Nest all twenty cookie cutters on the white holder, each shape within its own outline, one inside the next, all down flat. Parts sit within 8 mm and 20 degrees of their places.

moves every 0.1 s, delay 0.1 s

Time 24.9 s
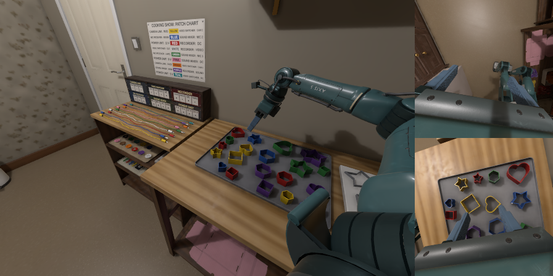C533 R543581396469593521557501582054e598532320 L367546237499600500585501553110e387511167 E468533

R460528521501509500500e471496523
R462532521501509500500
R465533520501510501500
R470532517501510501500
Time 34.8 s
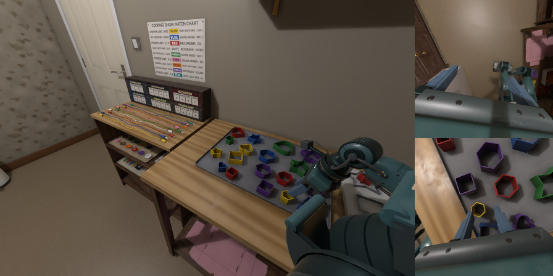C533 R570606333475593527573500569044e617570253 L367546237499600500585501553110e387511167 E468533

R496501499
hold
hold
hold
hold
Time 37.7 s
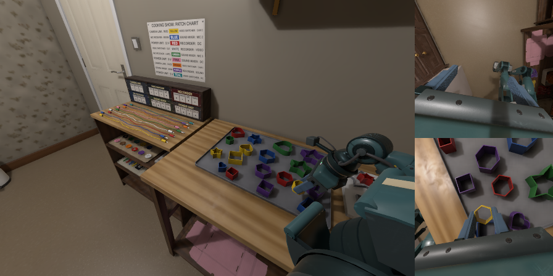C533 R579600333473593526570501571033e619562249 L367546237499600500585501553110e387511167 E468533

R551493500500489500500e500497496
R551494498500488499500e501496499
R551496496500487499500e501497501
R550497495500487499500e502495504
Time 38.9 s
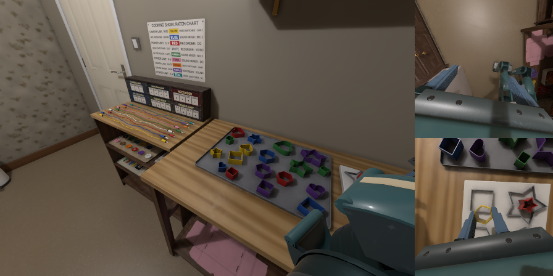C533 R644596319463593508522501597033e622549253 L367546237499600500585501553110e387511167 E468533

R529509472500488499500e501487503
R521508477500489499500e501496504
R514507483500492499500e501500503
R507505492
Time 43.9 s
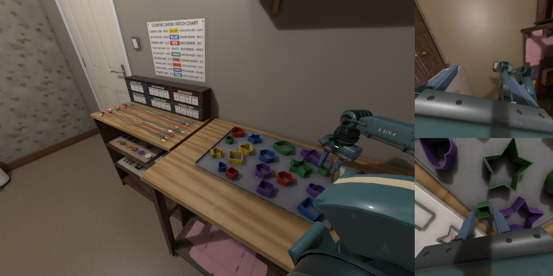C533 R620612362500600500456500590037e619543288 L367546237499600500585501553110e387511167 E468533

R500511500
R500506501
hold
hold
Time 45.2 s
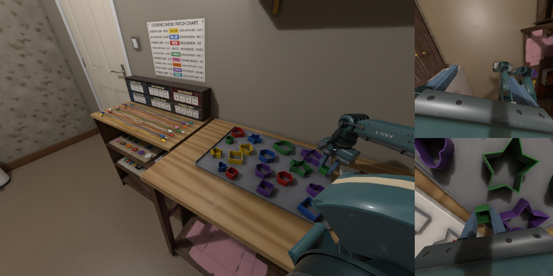C533 R620609362500600500456500590027e619542288 L367546237499600500585501553110e387511167 E468533

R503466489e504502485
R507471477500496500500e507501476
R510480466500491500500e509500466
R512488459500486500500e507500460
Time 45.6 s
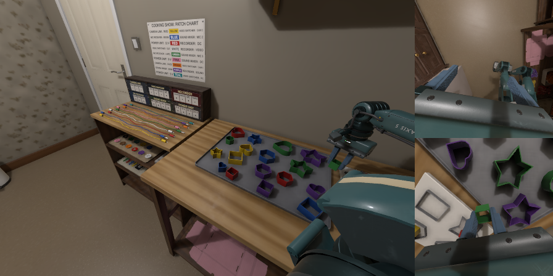C533 R622598353501600501451500587028e622543277 L367546237499600500585501553110e387511167 E468533

R513494457499483500500e506499459
R513500456499482500500e502500458
R512504457500482500500e500501459
R511507462500482501500e498500463
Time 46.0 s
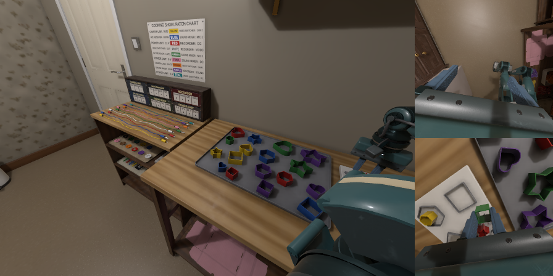C533 R628597334501600501429500571027e623543259 L367546237499600500585501553110e387511167 E468533

R510509467499483501500e496501469
R508510476499486500500e497502479
R505509484500490499500e497502484
R502506492500495500500
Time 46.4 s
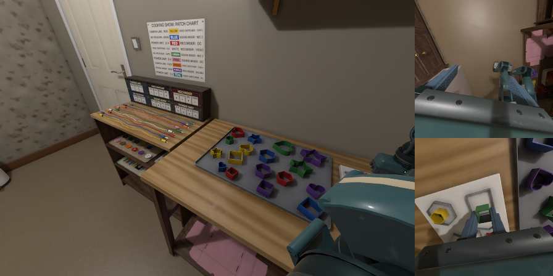C533 R631601323501600500416500554027e621544248 L367546237499600500585501553110e387511167 E468533

hold
R500500500500500500500
hold
R500501500
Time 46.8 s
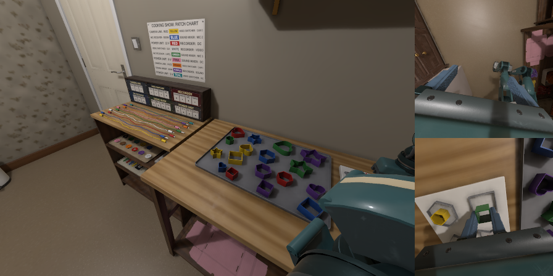C533 R631602322500600500415500553027e621544248 L367546237499600500585501553110e387511167 E468533

R501507501499500499500
R502514502
R501517502
R500517501
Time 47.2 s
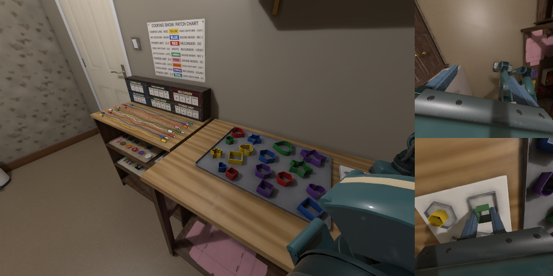C533 R632607323501600499415501553027e622545249 L367546237499600500585501553110e387511167 E468533

R500513500500500500500
R500508500
hold
hold
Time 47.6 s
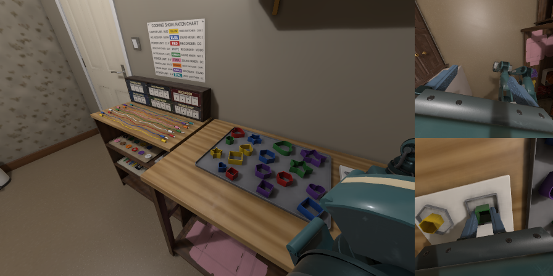C533 R632611323501600499415501553027e622545250 L367546237499600500585501553110e387511167 E468533

hold
R500500499500500500510
R500500499500500500509
hold
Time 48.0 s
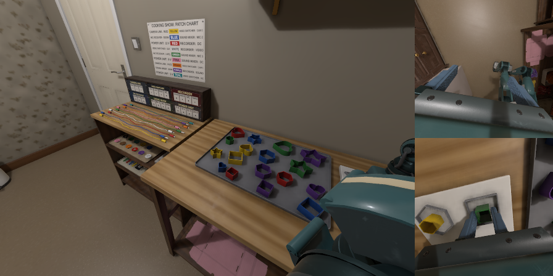C533 R632611323501600499415501553036e622545249 L367546237499600500585501553110e387511167 E468533

hold
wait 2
R500490500e500501500
R498480501e500497499
R484478509499500500500e502495507
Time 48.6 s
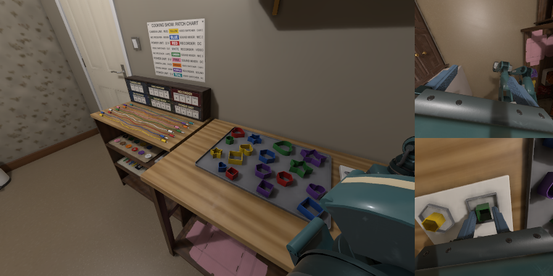C533 R631606323501600499415501553036e622545249 L367546237499600500585501553110e387511167 E468533

R468481517499500501500e503495517
R458487523498501501500e503498525
R455491525498501501531e503498530
R453495527498501502500e502499534
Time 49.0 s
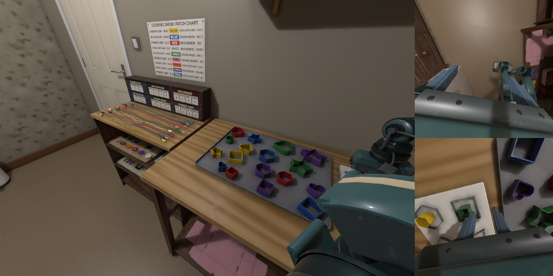C533 R615600332500600497416502554039e623543259 L367546237499600500585501553110e387511167 E468533

R452497526498501502500e500500537
R453498526498501501500e497501541
R453498526498500502500e495501542
R453498526498500502500e492500543
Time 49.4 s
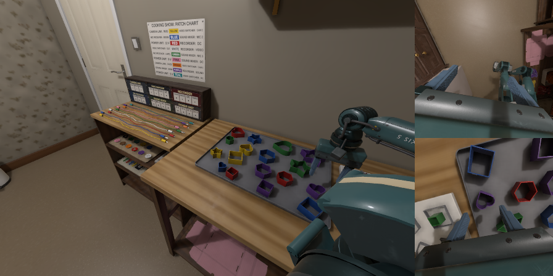C533 R594599343498600494416502555067e622543277 L367546237499600500585501553110e387511167 E468533

R453499527498501501500e489500544
R453500527499501501500
R452501526499501502500
R453501526498501502500
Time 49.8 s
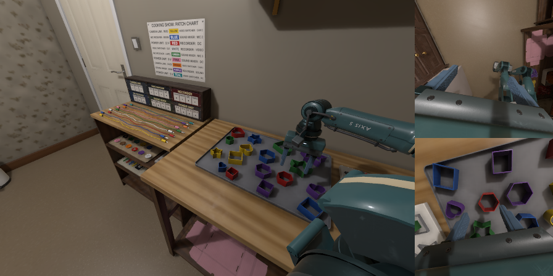C533 R573599355496600491417501556067e616543296 L367546237499600500585501553110e387511167 E468533

R453501526498501502500
R453502526
R453502526499501501500
R453503526498501502500
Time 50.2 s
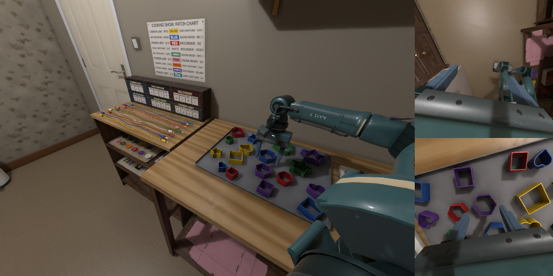C533 R550600368493599488418502557067e604543315 L367546237499600500585501553110e387511167 E468533

R453504526
R453504526499501501500e462498533
R453504526499501502500
R453504527499501502500
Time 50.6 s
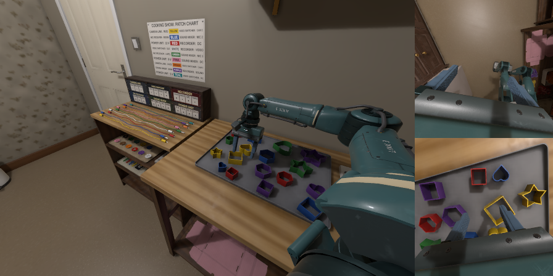C533 R532602378491599485419501558067e586543330 L367546237499600500585501553110e387511167 E468533

R454506526
R458506523499500501500
R464506520499501502500
R473506515
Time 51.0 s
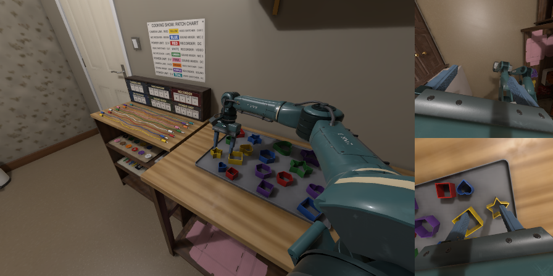C533 R512605389488598483419501559067e566546338 L367546237499600500585501553110e387511167 E468533

R482505511500500501500
R491503506
R497501502
hold
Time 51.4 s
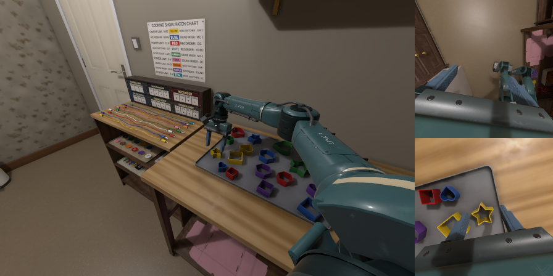C533 R509606391488598483419501559067e559546340 L367546237499600500585501553110e387511167 E468533

hold
R503503498500501500500
R505506496
R504508497500501500500
R502510499
